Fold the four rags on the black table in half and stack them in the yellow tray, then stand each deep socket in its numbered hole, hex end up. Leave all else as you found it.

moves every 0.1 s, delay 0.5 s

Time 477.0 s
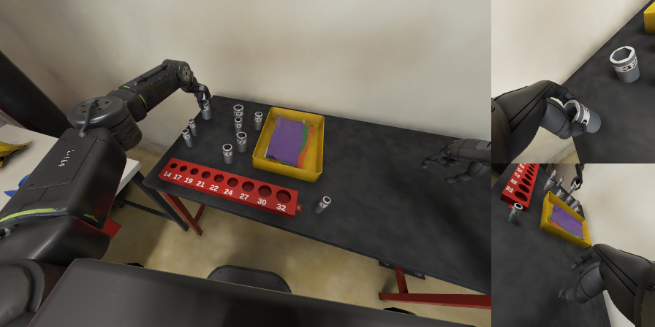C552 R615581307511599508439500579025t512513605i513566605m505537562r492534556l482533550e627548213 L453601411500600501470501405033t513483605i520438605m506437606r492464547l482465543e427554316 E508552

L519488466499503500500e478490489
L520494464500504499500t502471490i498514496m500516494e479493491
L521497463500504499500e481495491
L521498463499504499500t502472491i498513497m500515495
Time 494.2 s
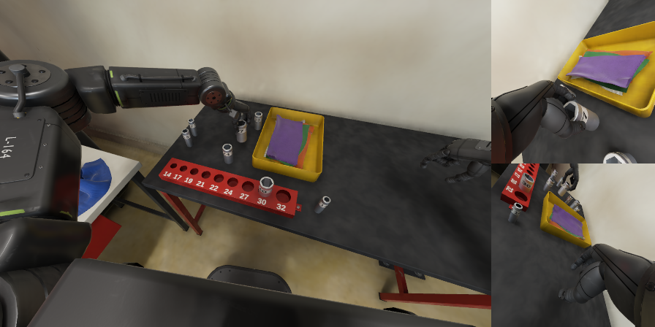C552 R615581307511599508439500579025t512513605i513566605m505537562r492534556l482533550e627549213 L495594366500600500432500426029t513480604i520439605m505437605r491464547l482465543e415537311 E508552

L504497461499502500500t503469487m500517494
L504498461500502500500
L504499461500503500500t503467486m499518493e492494494
L504498461e494494495
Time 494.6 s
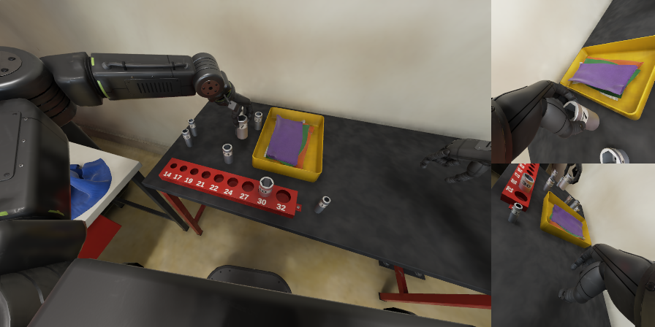C552 R615581307511599508439500579025t512513605i513566605m505537562r492534556l482533550e627549213 L495586360500600501432500427029t513480604i521439605m505437605r491464547l482465543e413532308 E508552

L503499460e495494495
L503499460499502499500e496496496
L503499461e497495496
L504498461500503500500
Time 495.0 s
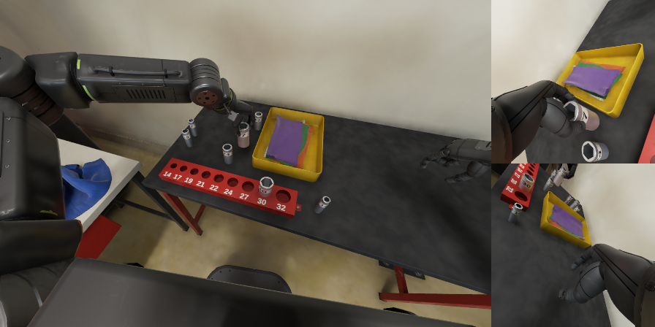C552 R615581307511599508439500579025t512513605i513566605m505537562r492534556l482533550e627549213 L497585348500600501430500428030t513480604i519439605m506437605r491464547l482465543e410530306 E508552

L504499461500503500500
L504500461500503500500
L503507465
L502515470
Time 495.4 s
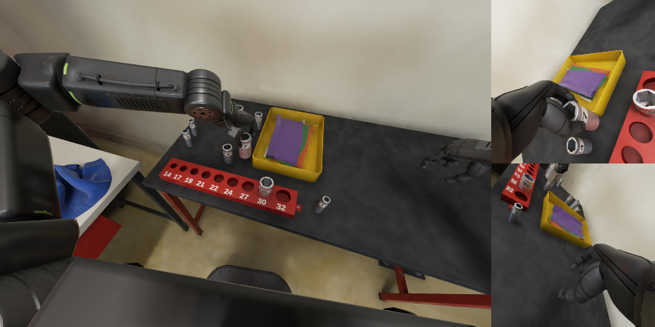C552 R615581307511599508439500579025t512513605i513566605m505537562r492534556l482533550e627549213 L498585335500600501429500430030t513480604i519439605m505437605r491464547l482465543e408529305 E508552

L501525480
L500531489499501500500
L500532495e505517508
L499529498
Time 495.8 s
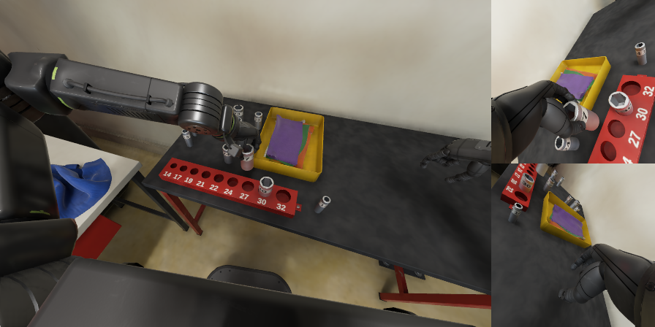C552 R615581307511599508439500579025t512513605i513566605m505537562r492534556l482533550e627549214 L500585324500600501427501432030t513480604i519439605m505437605r491464547l482465543e408527304 E508552

L499523499t502467486i499518495
L499517499
L499510499
hold
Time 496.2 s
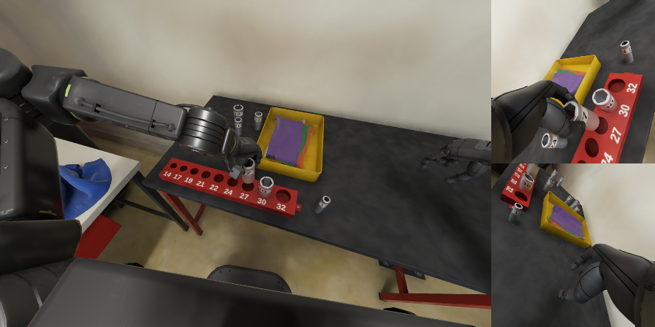C552 R615581307511599508439500579025t512513605i513566605m505537562r492534556l482533550e627549214 L500593318500600500426500432030t513480604i519439605m505437605r491464547l482465543e409530306 E508552

hold
Lt503468487i498516496
hold
hold
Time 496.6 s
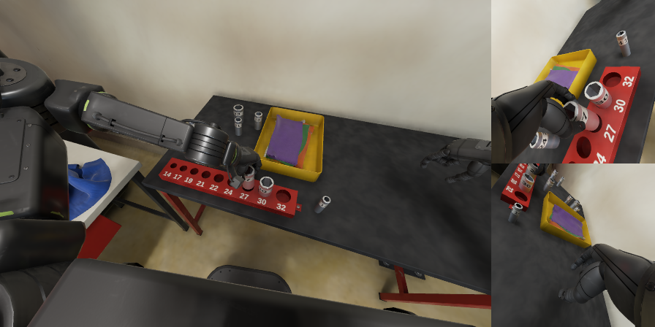C552 R615581307511599508439500579025t512513605i513566605m505537562r492534556l482533550e627549214 L501600318500600500426500433029t512480604i520439605m505437605r491464547l482465543e410535308 E508552

L499498499501500500500
L500499498502500501500t503469488m500517494
hold
hold
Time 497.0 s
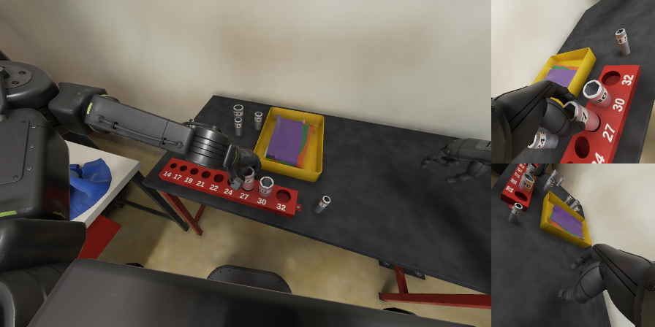C552 R615581307511599508439500579025t512513605i513566605m505537562r492534556l482533550e627549214 L501601318500600500426500433030t512480604i520439605m505437605r491464547l482465543e410536308 E508552

L499500498
L499502498t503470488i498515496
L499504499
L499505499t503471489m499516494
L499505499
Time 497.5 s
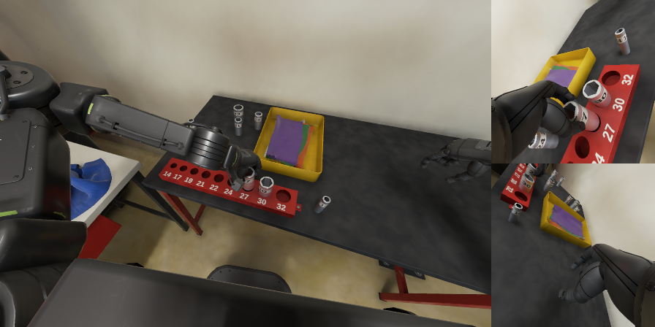C552 R615581307511599508439500579025t512513605i513566605m505537562r492534556l482533550e627549214 L501601317499600501426500433030t512480604i520439605m506437605r491464547l482465543e411536309 E508552

L499505499
L499505499
L499505499
L499505499
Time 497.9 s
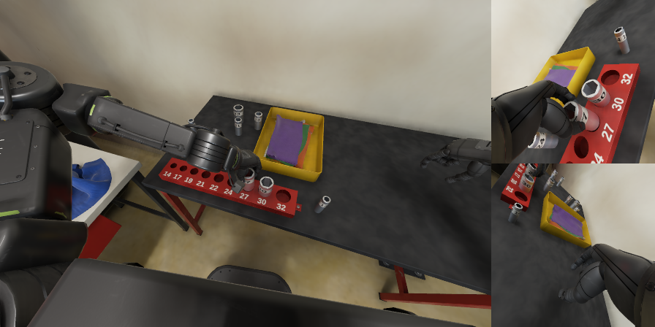C552 R615581307511599508439500579025t512513605i513566605m505537562r492534556l482533550e627549214 L501602317499600502426500433030t512480604i520439605m506437605r491464547l482465543e411537309 E508552

L499505499
L499505499t504470488
L499505499
L499505499
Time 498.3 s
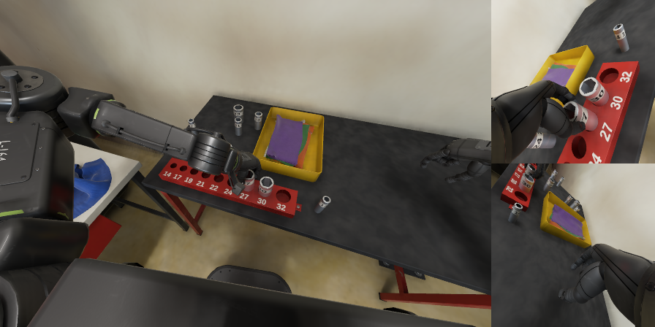C552 R615581307511599508439500579025t512513605i513566605m505537562r492534556l482533550e627549214 L501604317499600501426500433030t512480604i520439605m505437605r491464547l482465543e411538309 E508552

L499505499
L499505499
L499505499
L499498499
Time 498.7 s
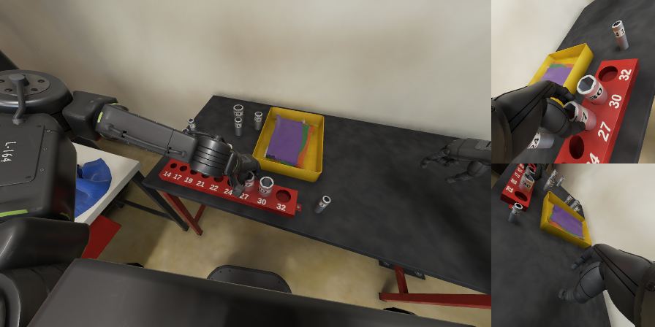C552 R615581307511599508439500579025t512513605i513566605m505537562r492534556l482533550e627549214 L501606317499600502426500433030t512480604i520439605m505437605r491464547l482465543e412540310 E508552

Lt503469488i498516496m500517494
hold
hold
hold
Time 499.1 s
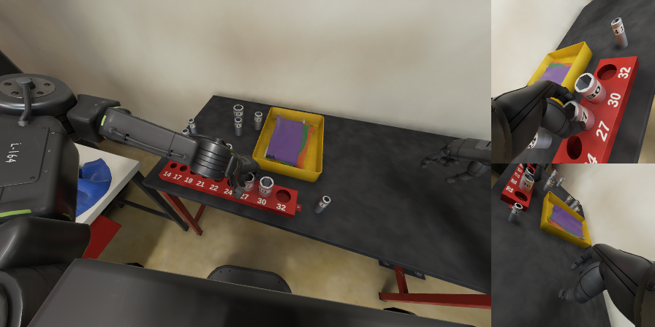C552 R615581307511599508439500579025t512513605i513566605m505537562r492534556l482533550e627549214 L501608317499600502426500433030t513480604i520439605m505437605r491464547l482465543e412541310 E508552

hold
L499500499t502473490i498514496m499515495
Lt501488497i499506499m500506498
Lt500501500i500499500m500499500
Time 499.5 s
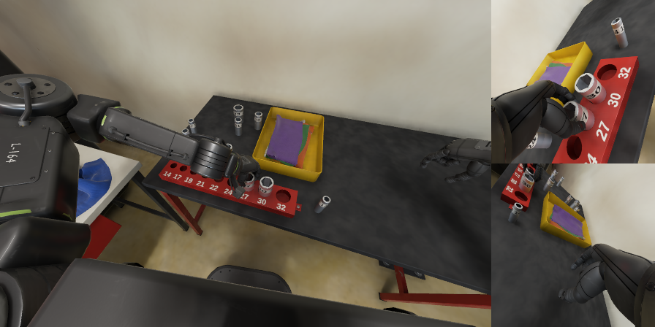C552 R615581307511599508439500579025t512513605i513566605m505537562r492534556l482533550e627549214 L501608317499600501426500433030t513480604i520439605m506437605r491464547l482465543e412541310 E508552

Lt500501500i500499500
Lt500501500i500498500m500499500
Lt500502500i500498500m500498500
Lt500503500i500497500m500497500
Lt500508500i500495500m500494500r500500501l500501501
Lt500505500i499497500m500496500r500502505l501502504
Li499499500m500499500r500501504l500501503
Lm499503500r500501506l501501505
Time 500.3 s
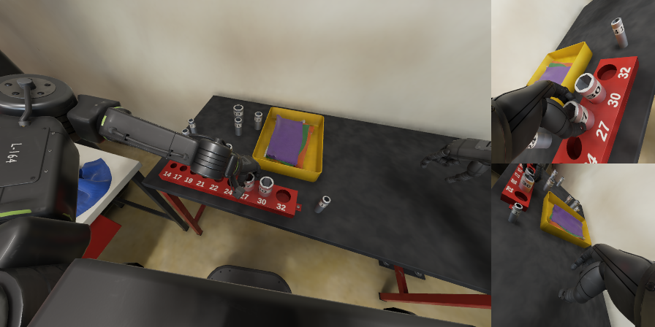C552 R615581307511599508439500579025t512513605i513566605m505537562r492534556l482533550e627549214 L501608317499600502426500433035t513483604i521436606m506435605r491464547l482465543e412541310 E508552

hold
Lr500501504l501501503
Lm500501500r500500502
Ll500500501
Lr500500501l500500501
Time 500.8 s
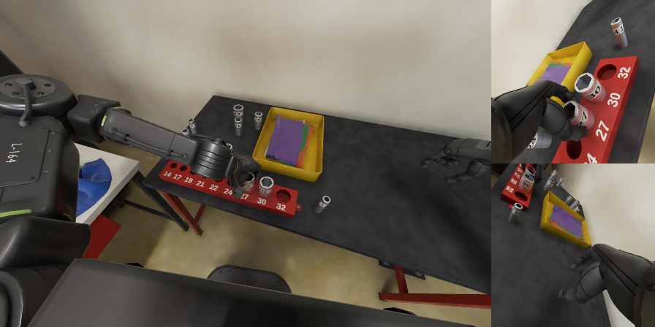C552 R615581307511599508439500579025t512513605i513566605m505537562r492534556l482533550e627549214 L501608317499600502426500433045t513489604i520432606m506430605r492465549l482466545e412541310 E508552

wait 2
L499496499
L499492499
L499485499
L499479500
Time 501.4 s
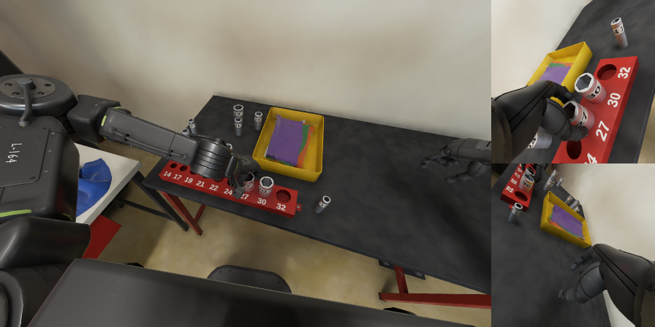C552 R615581307511599508439500579025t512513605i513566605m505537562r492534556l482533550e627549214 L501608317499600502426500433043t513489604i520433606m505433605r492466556l482467550e412541310 E508552

L497473503
L494470508
L489475516
L486483524m500499500e487489489
L482491530
